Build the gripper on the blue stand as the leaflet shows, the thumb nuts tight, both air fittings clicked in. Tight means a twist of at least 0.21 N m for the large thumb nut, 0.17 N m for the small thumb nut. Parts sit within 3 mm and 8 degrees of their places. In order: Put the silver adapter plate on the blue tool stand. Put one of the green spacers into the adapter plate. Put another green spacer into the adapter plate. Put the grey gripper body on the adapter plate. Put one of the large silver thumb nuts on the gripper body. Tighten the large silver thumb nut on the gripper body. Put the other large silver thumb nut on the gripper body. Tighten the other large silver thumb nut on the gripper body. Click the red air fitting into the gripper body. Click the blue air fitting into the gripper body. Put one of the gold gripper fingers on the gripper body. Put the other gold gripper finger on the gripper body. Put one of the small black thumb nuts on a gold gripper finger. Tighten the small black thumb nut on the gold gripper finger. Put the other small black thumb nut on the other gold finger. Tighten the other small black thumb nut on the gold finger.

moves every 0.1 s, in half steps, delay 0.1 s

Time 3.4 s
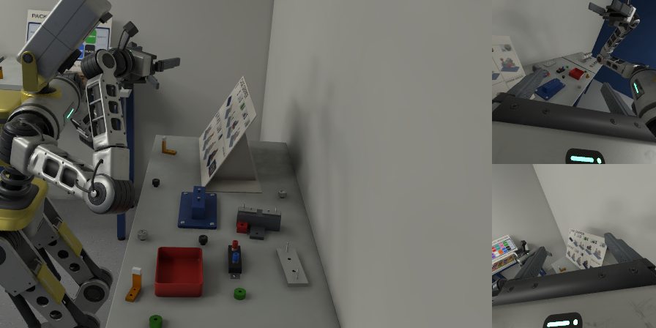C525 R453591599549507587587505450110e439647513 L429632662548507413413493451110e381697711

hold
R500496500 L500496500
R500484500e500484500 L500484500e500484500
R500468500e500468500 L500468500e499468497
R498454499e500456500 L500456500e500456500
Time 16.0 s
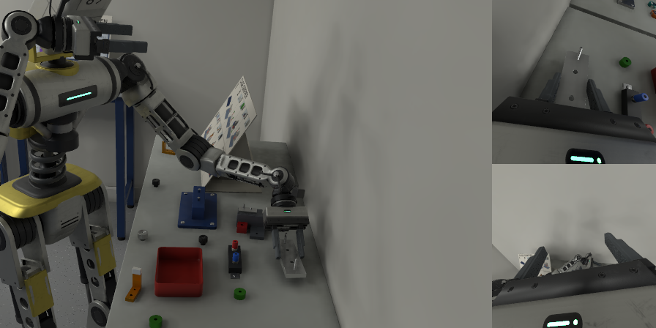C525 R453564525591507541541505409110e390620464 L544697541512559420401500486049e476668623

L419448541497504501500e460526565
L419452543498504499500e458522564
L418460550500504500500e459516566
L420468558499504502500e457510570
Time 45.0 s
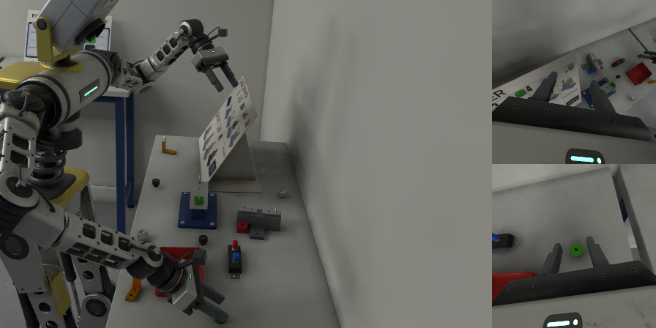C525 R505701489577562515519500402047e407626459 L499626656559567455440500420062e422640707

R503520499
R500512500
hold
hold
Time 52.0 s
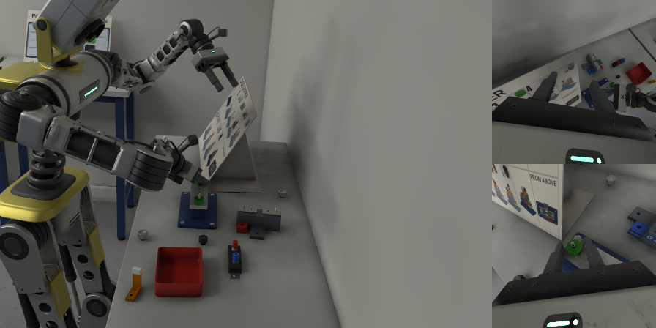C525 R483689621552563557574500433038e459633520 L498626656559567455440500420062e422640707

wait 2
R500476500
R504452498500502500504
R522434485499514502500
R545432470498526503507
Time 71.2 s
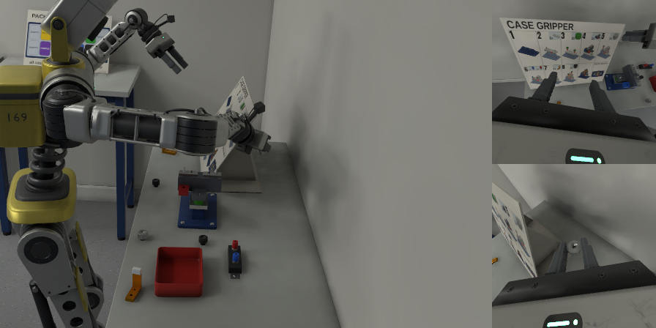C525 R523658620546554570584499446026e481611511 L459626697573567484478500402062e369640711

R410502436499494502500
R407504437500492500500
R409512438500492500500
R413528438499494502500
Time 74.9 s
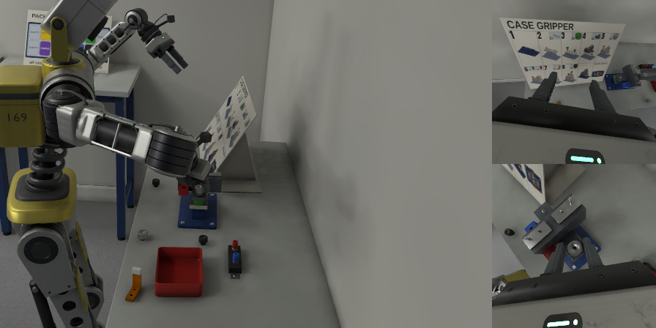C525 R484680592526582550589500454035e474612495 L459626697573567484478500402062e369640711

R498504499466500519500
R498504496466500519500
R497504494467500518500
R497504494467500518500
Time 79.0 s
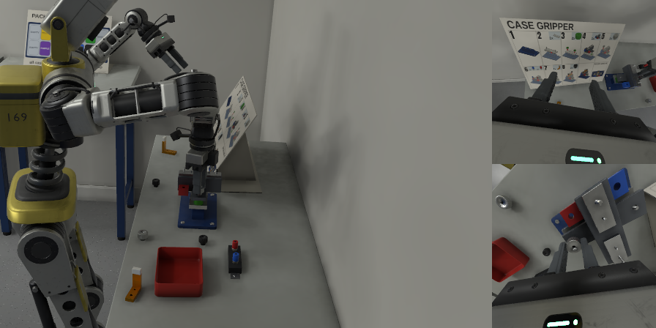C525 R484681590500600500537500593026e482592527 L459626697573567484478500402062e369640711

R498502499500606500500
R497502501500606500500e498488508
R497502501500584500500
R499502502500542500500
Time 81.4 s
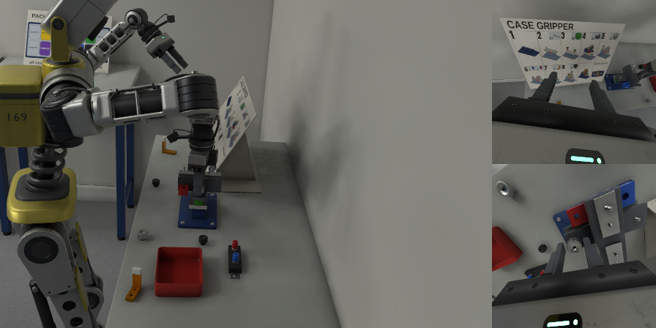C525 R483682590500600500503500600035e483593527 L459626697573567484478500402062e368640711

R500500500500394500500
R500500500500394500500e501506498
R500500500500394500500
R500500500500396500500
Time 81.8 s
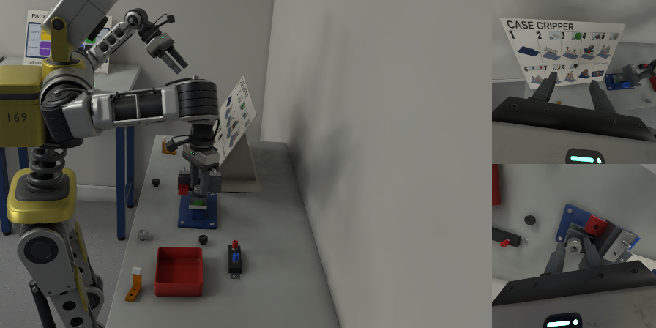C525 R483682590500600500425500566035e483595525 L459626697573567484478500402062e369640711

R500500500500396500500e501506498
R500500500500394500500
R500500500500394500500
R500500500500394500500e501504498
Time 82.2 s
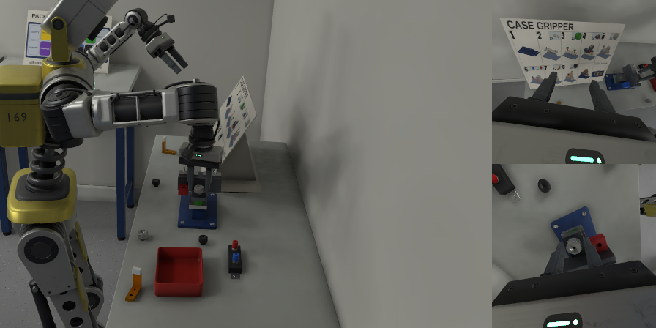C525 R483682590500600500400500494035e483597524 L459626697573567484478500402062e368640711

R500500500500394500500
R500500500500394500500
R500502500500396500500e501508498
R500500500500396500500
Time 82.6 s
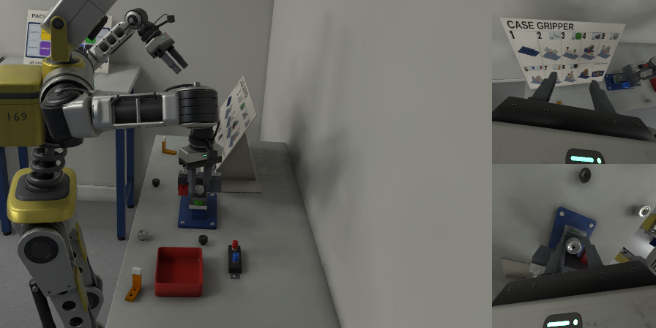C525 R483682590500600500426500433035e483598524 L459626697573567484478500402062e368640711

R500500500500394500500e500500500
R500500500500394500500
R502500501501394498500
R502500501500394500500e501506498
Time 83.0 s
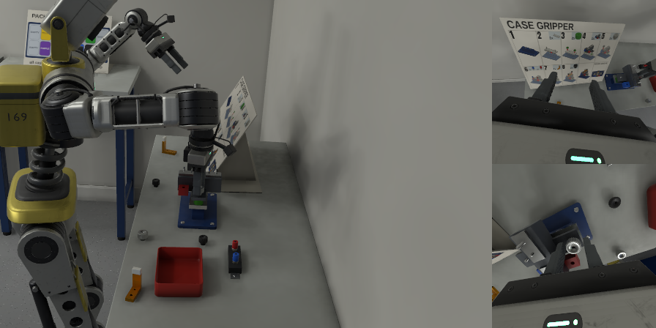C525 R483682590500600500494500400035e483599524 L459626697573567484478500402062e368640711

R500500500500394500500
R498500499500396500500e500502500
R499500497500398500500
R500500500500430500500
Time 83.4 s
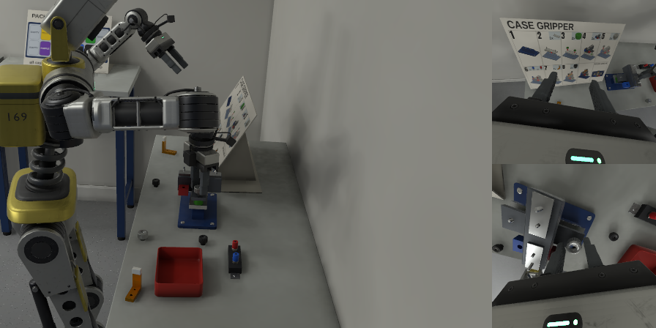C525 R483682590500600500572500431035e484600523 L459626697573567484478500402062e369640711

R500500500500470500500
hold
hold
R500500500500502500465
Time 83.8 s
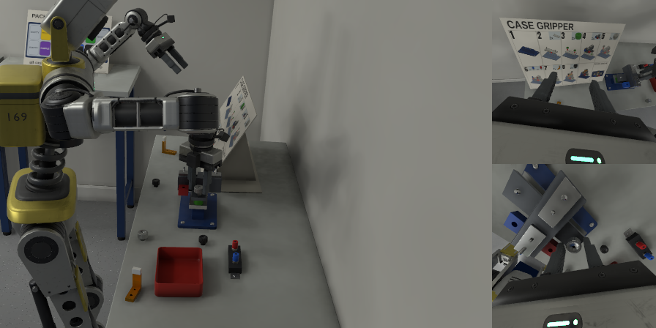C525 R483682590500600500586500449035e484600523 L459626697573567484478500402062e369640711

hold
hold
hold
R500500500500502500500
R500500500500534500500e499494502
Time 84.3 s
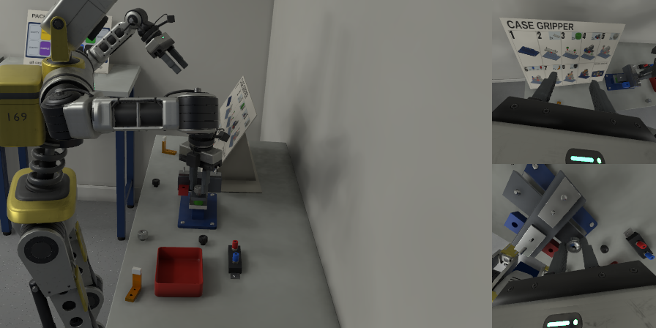C525 R483682590500600500586500448027e484600523 L459626697573567484478500402062e368640711

R500500500500576500500
R502500501500600500500
R502500501500604500500e500494500
R503500499500604500500
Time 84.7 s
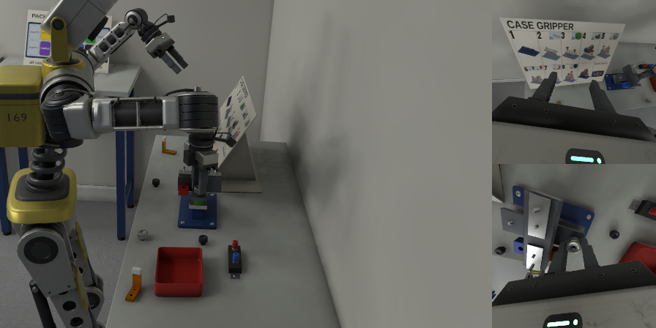C525 R483682590500600500546500411027e484600523 L459626697573567484478500402062e369640711

R501500498500606500500e499492502
R501500498500606500500
R501500498500604500500
R501500498500606500500e499494502
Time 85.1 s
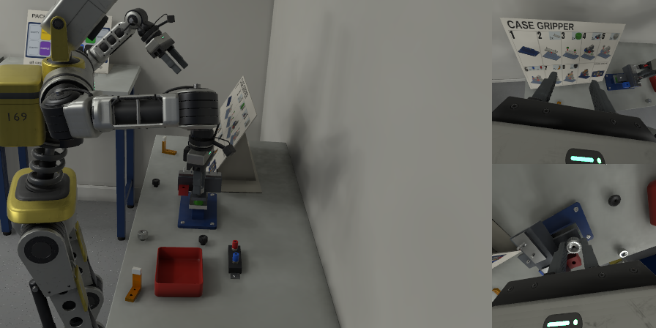C525 R483682591500600500471500404027e484599524 L459626697573567484478500402062e368640711

R501500498500606500500
R501500498500606500500e498490503
R501500498500604500500
R499500497500604500500
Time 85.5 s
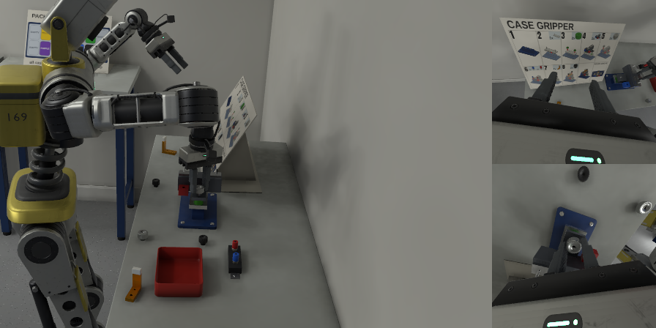C525 R483682591500600500412500452027e483597524 L459626697573567484478500402062e368640711

R499500497500606500500e499492502
R499500497500606500500
R499500497500606500500
R499500497499604502500e498492503
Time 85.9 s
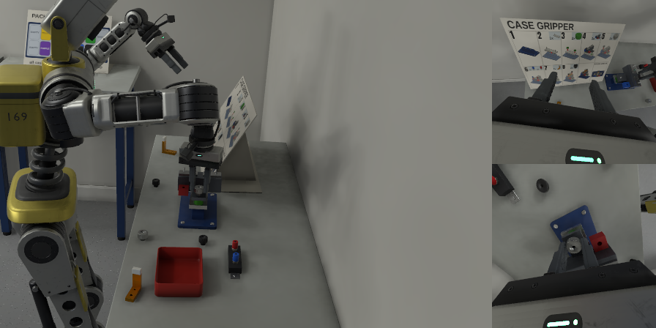C525 R483682591500600501407500536027e483596525 L459626697573567484478500402062e368640711

R499500497499604502500
R499500497500606500500
R498500496500606500500e498488508
R498500496499606502500
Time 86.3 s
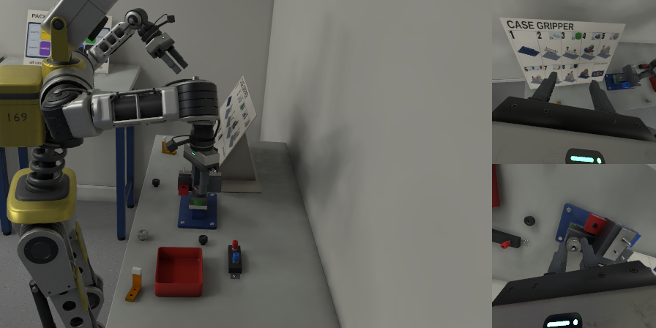C525 R484682591500600501450500586027e483595525 L459626697573567484478500402062e369640711

R497500498499604502500
R498500499499604502500
R498500499499606502500e498488508
R498500499500606500500
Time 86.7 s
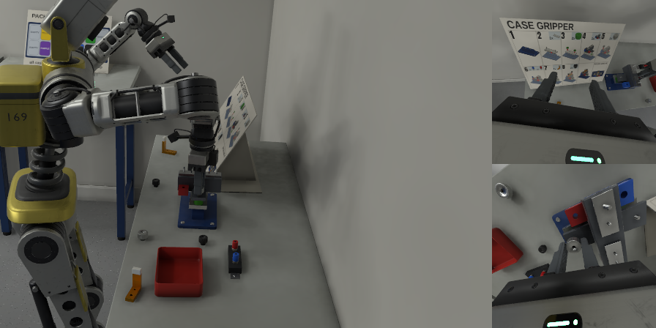C525 R483682590500600500524500597027e483593526 L459626697573567484478500402062e369640711

R498500499500604500500
R498500499500604500500e497488510
R500500500500602500500
R500500500500572500500
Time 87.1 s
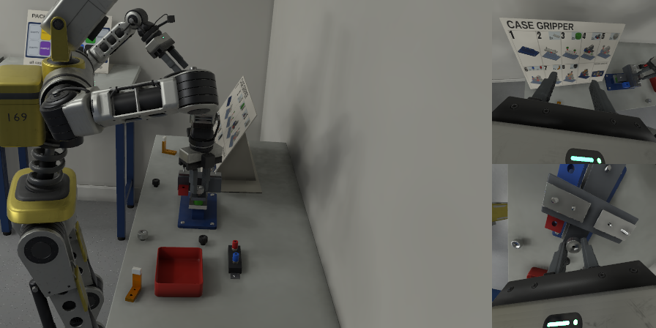C525 R483682590500600500589500545027e482590528 L459626697573567484478500402062e368640711

hold
R500500500500506500500
hold
hold
R500500500500500500510
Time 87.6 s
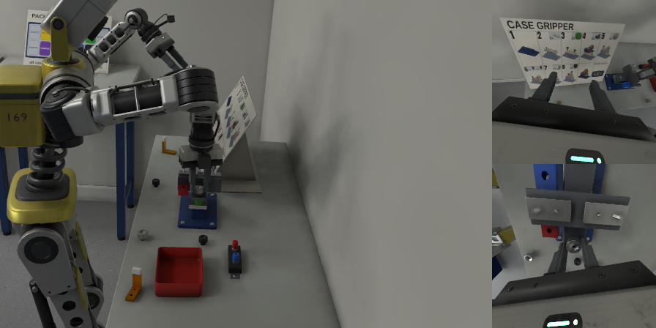C525 R483682590500600500595500533027e482589528 L459626697573567484478500402062e368640711

R500500500500500500508
hold
hold
R500500500500496500500
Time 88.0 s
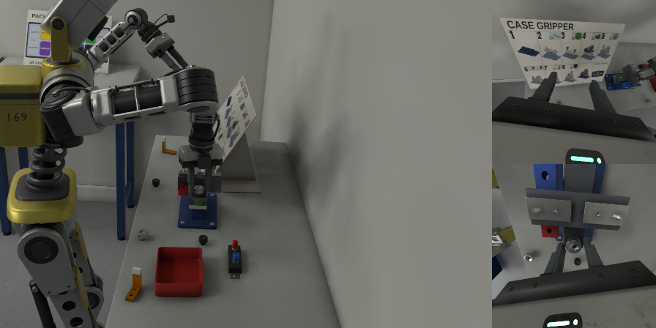C525 R483682590500600500595500533035e482589528 L459626697573567484478500402062e369640711

R500500500500464500500
R500500500500424500500e502506497
R500500500500402500500
R500500500500396500500
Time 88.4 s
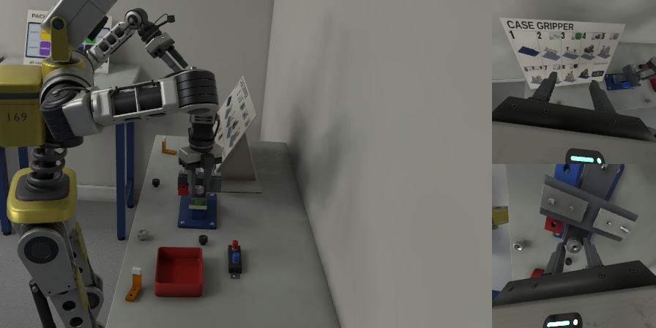C525 R483682590500600500577500564035e482590528 L459626697573567484478500402062e368640711

R500500500500394500500e502510497
R500500500500394500500
R500500500500396500500
R500500500500396500500e501508494
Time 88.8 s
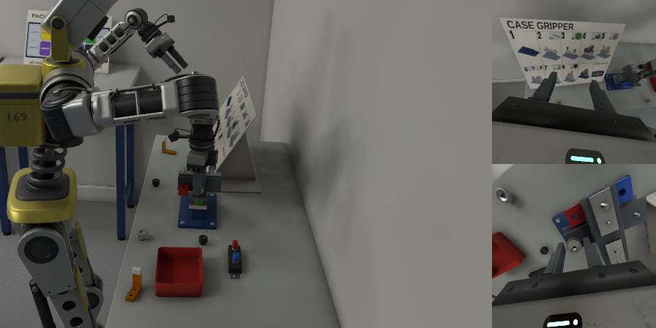C525 R483682590500600500510500599035e482592527 L459626697573567484478500402062e368640711

R500500500500394500500
R500500500500394500500
R500500500500396500500e501506498
R500500500500396500500
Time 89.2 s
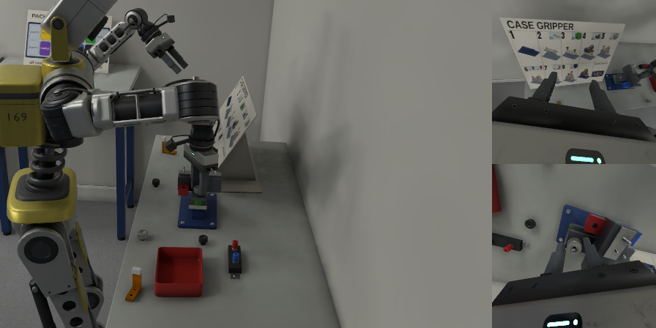C525 R483682590500600500438500578035e483595525 L459626697573567484478500402062e368640711

R500500500500394500500
R500502500500394500500e501506498
R502500501500396500500
R500500500500396500500
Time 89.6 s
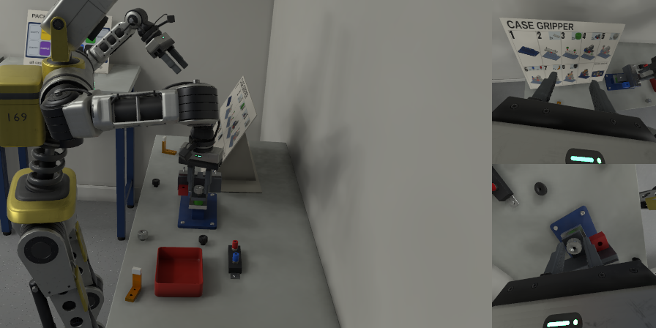C525 R483682590500600500401500512035e483596525 L459626697573567484478500402062e368640711

R500500500500394500500e501506498
R500500500500394500500
R500500500501394498500
R500500500501396498500e500502500
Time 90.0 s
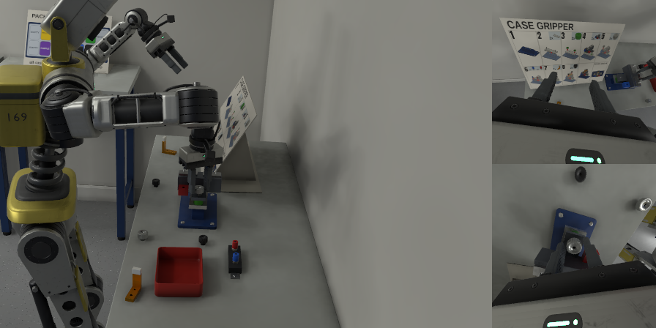C525 R483682590500600500420500440035e483598524 L459626697573567484478500402062e369640711

R500500500500396500500
R500500500500394500500
R500500500500394500500e501506498
R500500500500396500500
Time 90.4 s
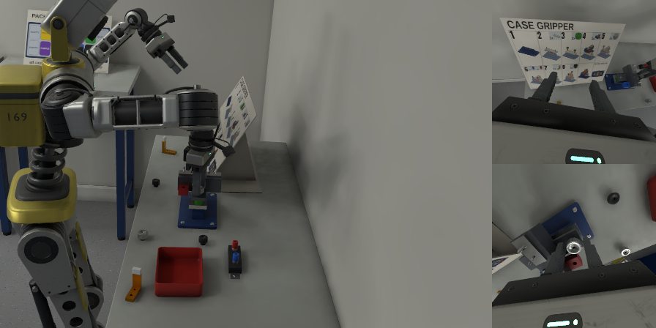C525 R483682590500600500485500401035e484599524 L459626697573567484478500402062e369640711

R500500500500396500500
R500500500500394500500e500502500
R501500498500394500500
R500500500500398500500
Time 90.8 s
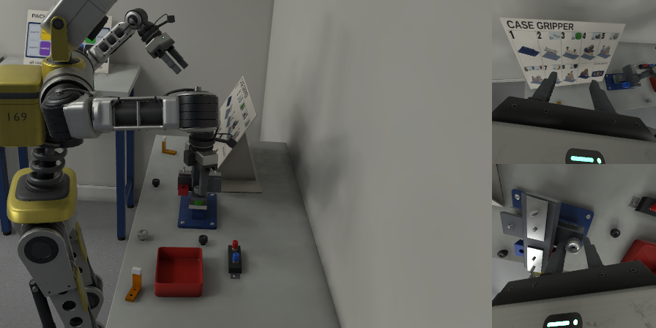C525 R483682590500600500566500425035e484600523 L459626697573567484478500402062e368640711

R500500500500430500500
R500500500500470500500
hold
hold
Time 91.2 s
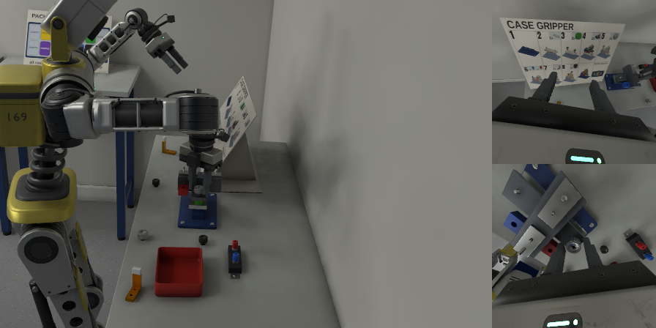C525 R483682590500600500586500450035e484601523 L459626697573567484478500402062e369640711

R500500500500502500465
hold
hold
hold
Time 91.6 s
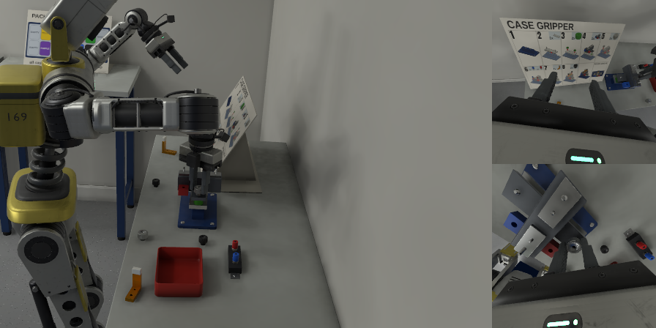C525 R483682590500600500586500449026e484601523 L459626697573567484478500402062e368640711

R500500500502502501500
R500500500500534500500e499492502
R500500500500576500500
R500500500500600500500
R500500500500604500500e499492502
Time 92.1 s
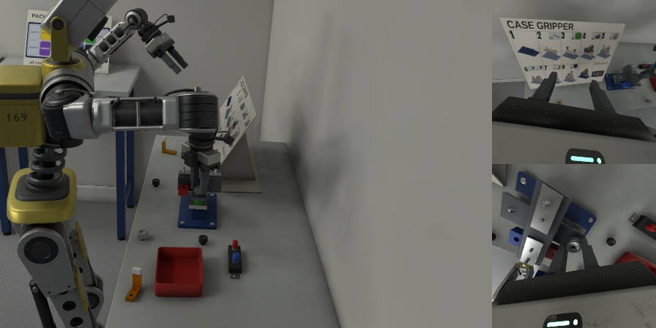C525 R483682590500600500563500422026e484600523 L459626697573567484478500402062e369640711

R501500498500604500500
R501500498500606500500
R501500498500606500500e499494502
R501500498500606500500
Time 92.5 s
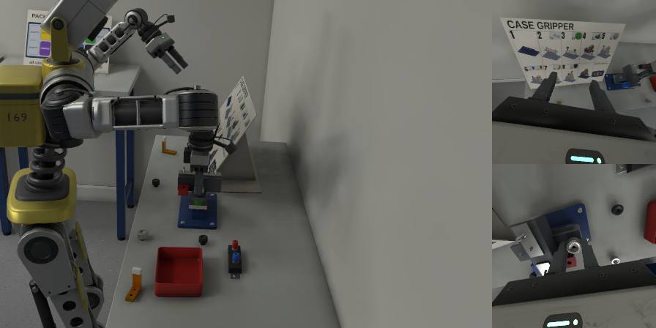C525 R483682590500600500490500400026e484599524 L459626697573567484478500402062e368640711

R501500498500604500500
R501500498500604500500e499494502
R501500498500606500500
R501500498500606500500
